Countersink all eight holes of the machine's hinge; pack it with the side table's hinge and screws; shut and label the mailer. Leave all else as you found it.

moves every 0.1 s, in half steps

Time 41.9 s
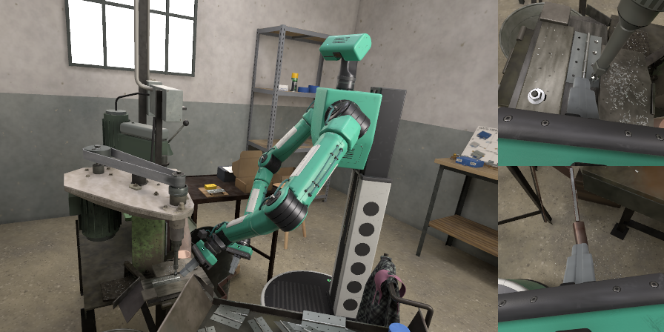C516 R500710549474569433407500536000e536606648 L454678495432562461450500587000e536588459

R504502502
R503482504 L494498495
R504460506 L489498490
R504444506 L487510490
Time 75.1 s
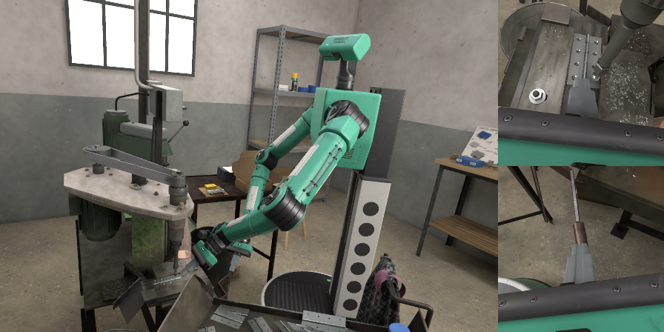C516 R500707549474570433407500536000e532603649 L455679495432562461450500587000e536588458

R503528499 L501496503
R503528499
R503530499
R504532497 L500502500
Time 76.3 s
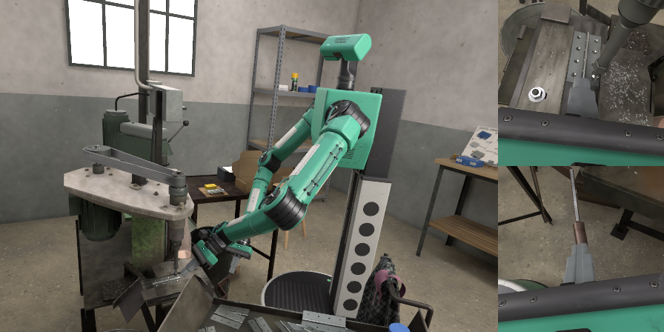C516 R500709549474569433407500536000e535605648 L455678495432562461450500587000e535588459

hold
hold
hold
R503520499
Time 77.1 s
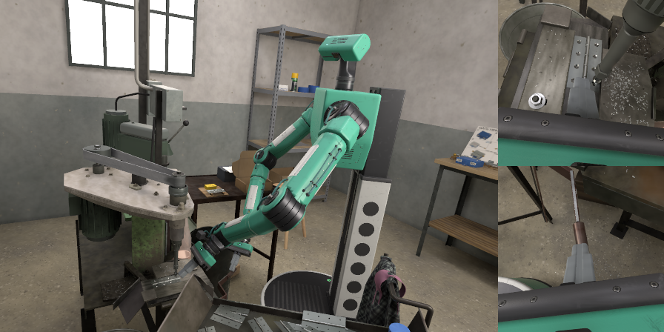C516 R500706549474570434407500536000e529600650 L453679494432562461450500587000e535588458

R502442505e458452518 L486522491
R501450503e465460512 L491526496
R500456500e472464509 L500522500
R499446497500502500500 L508512506
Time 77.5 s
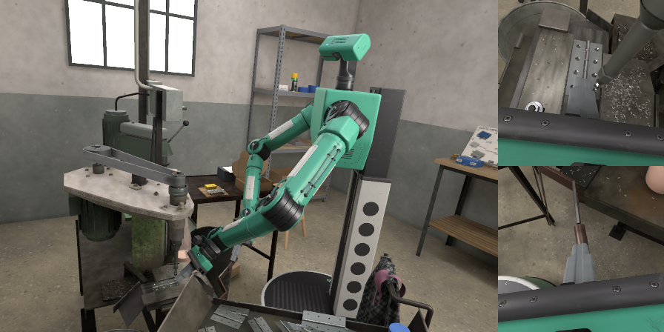C516 R501693550475571434407500536000e520590654 L451683492432562461450500586000e534589461

R494422499496504498510 L516506508
R483402523489516495507 L526506515
R471388551479530492507 L535506519
R466380568472536489500 L546506524
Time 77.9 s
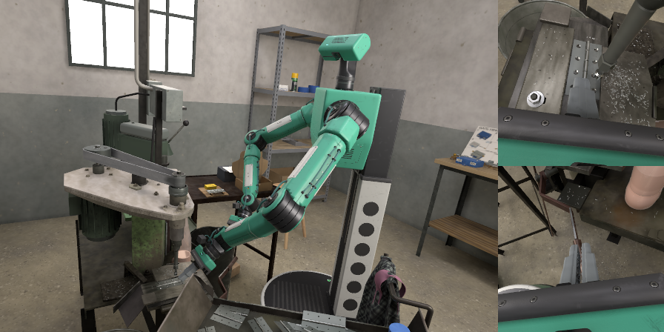C516 R497674555469567432412506547006e516580666 L454683495431561461450499587000e536590461

R462380571470538488504 L553506528
R459380571470540488500 L557506529
R459380571472540489504 L561506531e510510502
R458380573472540489500 L561504531e507510503
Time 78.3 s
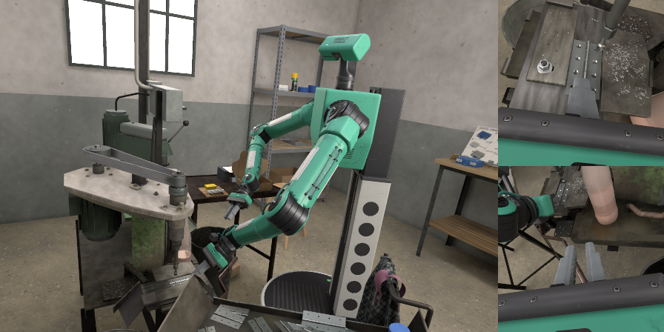C516 R489649570455556431429525566014e523575690 L465683501431561461450499587000e539592460

R459380571470540488504 L558504532
R460378570468540487500 L552502529
R459374567468538489503 L550502526
R458372560464536487500 L539502521
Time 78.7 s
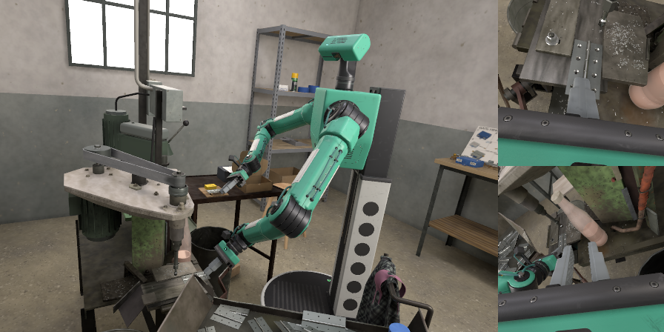C516 R480623584441547434453546575021e533569707 L476683507432561461450499587000e541594460

R460370552461534488504 L529500514
R459364545459534489500 L516488508
R458364537456532490504 L508478502501498498510
R458360529453528491500 L502482501505492494509
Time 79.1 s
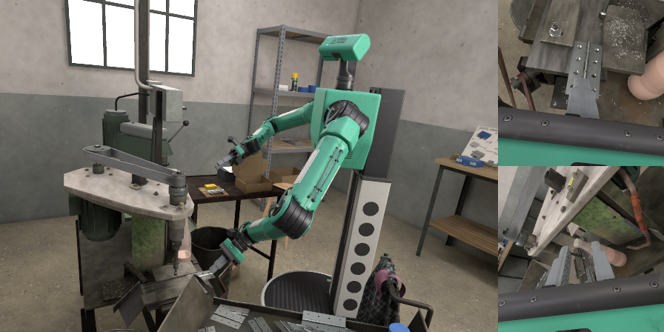C516 R471596594429534438475570567029e540565716 L480681509432562461450500586000e542594460

R459360520452526493504 L502492501511484485524
R460358514451524492500 L502494501520476476500
R461356508448522493504 L503494499528466469535
R462354506445522494500 L503494499534456465500
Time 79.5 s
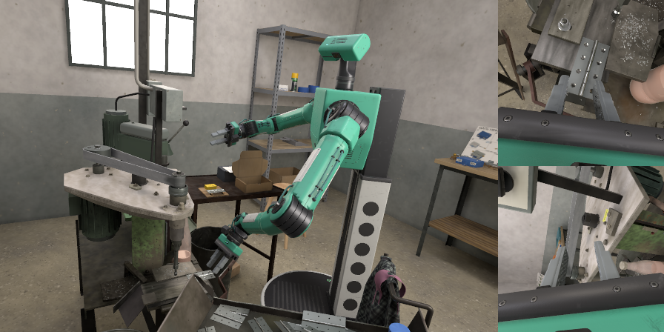C516 R462566598421517442490591540037e540565716 L480680509450577460435497576044e541592458

R461360503447520495503 L500496500538446467518
R453370497450518494500e458508458 L496500498539436474500
R443390489456516495500e448506446 L495504497537430482515
R436432476471512495500 L491508496536426490500
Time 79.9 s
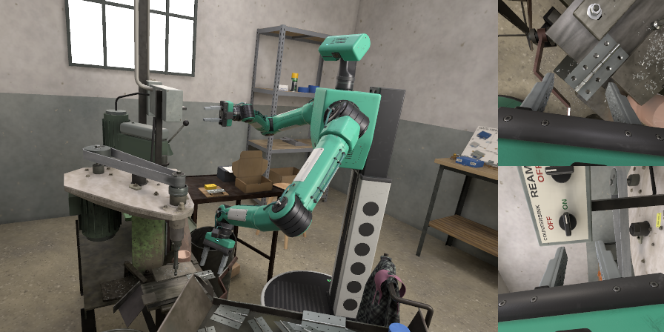C516 R452539597414502449499600506040e532566708 L479680509482593469408495539077e541592458

R438474468486506498500 L489508495531426495516e506510505
R460494477 L488508497530424497500e509510504
L487508498530426497511
L489506499528434498500
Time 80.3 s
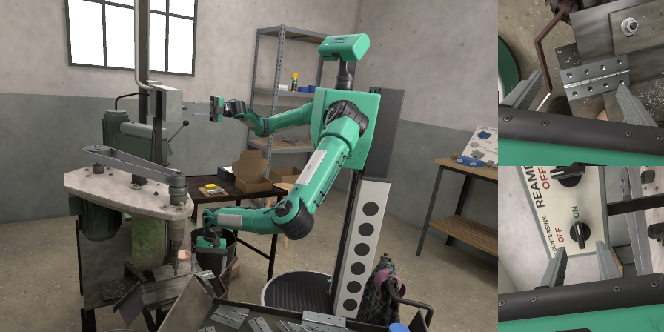C516 R443536593413500451500600500040e526567700 L477682508496599484401494490103e544595459

R505498503 L489502499522446500505
L492502498516458499500
L495502497512470499500
L497500501507484499500
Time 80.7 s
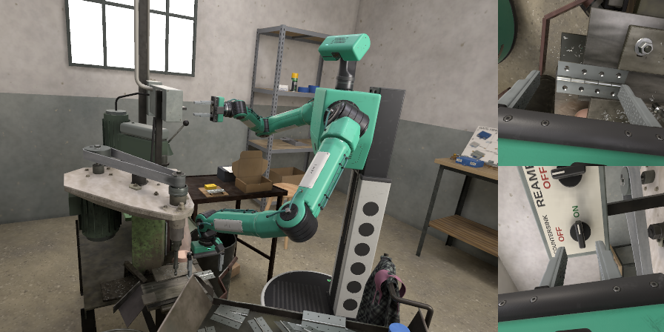C516 R443536593413500451500600500040e526567700 L474683508500600499412500452110e546596459

hold
L500498500
hold
hold
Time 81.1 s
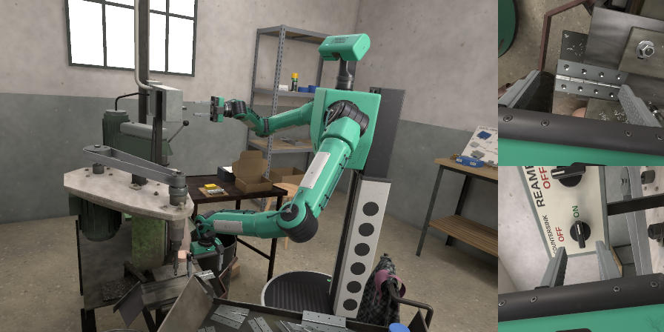C516 R443536593413500451500600500040e526567700 L474683507500600500413500450110e546597459

hold
L504498502
hold
hold
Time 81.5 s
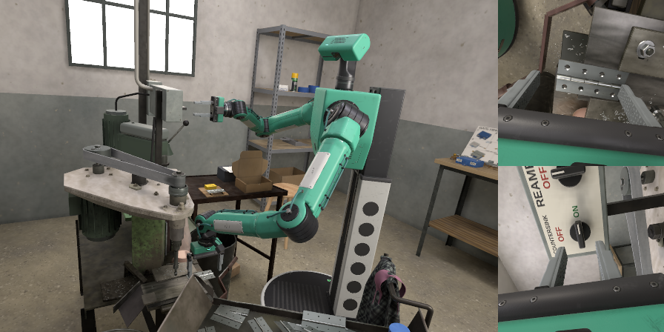C516 R443536593413500451500600500040e526567700 L474683508500600500413500451110e547597459

L502496501
hold
hold
hold
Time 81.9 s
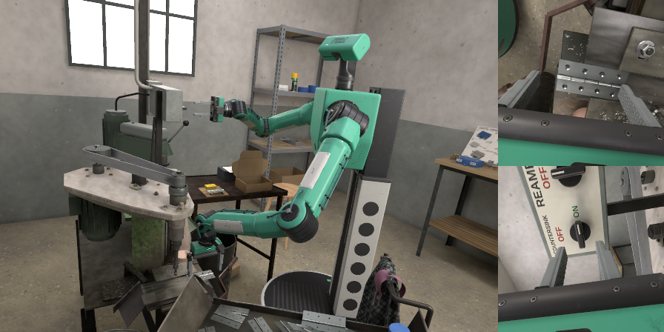C516 R443536593413500451500600500040e526567700 L474683508500600500413500451110e547596459

hold
hold
hold
hold
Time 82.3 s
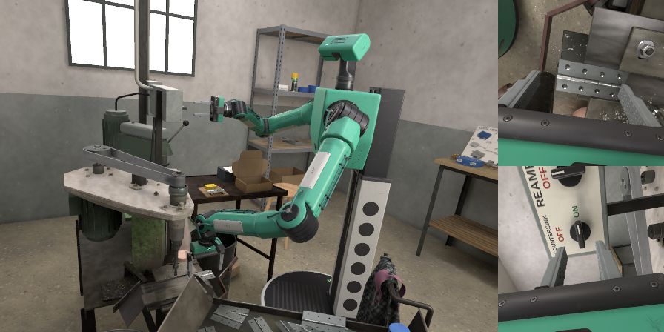C516 R443536593413500451500600500040e526567700 L474683508500600500413500451110e547596459

hold
hold
hold
hold
